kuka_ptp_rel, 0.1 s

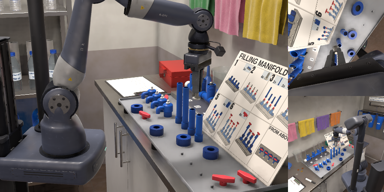R joints -14 24 79 0 77 38, 488 104 203, -1 -1 -100, -41 -91 1, 12. Torso joints 532. Base. Camera 473 -1126 580, -12 94 -31, 99 13 -1

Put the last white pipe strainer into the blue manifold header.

PTP_REL {A1 -2.18, A2 2.09, A3 -3.50, A4 0.01, A5 1.40, A6 2.18}
GRIP(0.1)
